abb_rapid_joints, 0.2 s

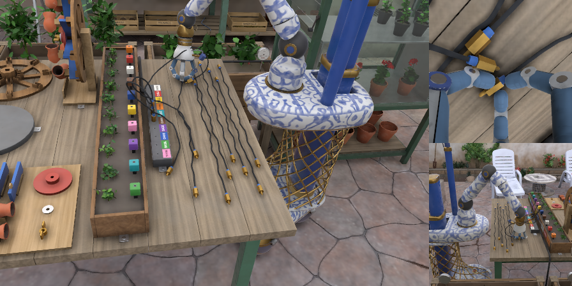R joints 33 34 6 111 19 41 -60, 459 -138 10, 7 26 -96, 95 27 14, 16, tips 0 -16 133, 13 7 133, -14 9 133. Torso joints 494. Base. Camera 677 1229 805, -21 -75 -63, -97 20 9
MoveAbsJ [32.6,33.5,5.6,111.2,19.1,40.6,-60.0], vmax, fine, tool0;
g_MoveTo 15.8;
Set_thumb [0.0,-16.1,132.9];
Set_index [13.4,7.4,132.6];
Set_middle [-13.8,8.7,133.5];
Set_torso [493.9];
Set_base [0.0,0.0,0.0];

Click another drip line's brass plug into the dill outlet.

MoveAbsJ [32.6,33.6,5.6,111.2,19.1,40.5,-60.0], vmax, fine, tool0;
g_MoveTo 13.6;
Set_thumb [0.0,-17.4,132.7];
Set_index [8.9,5.4,132.6];
Set_middle [-14.1,8.4,132.2];
Set_base [0.2,-0.1,0.0];
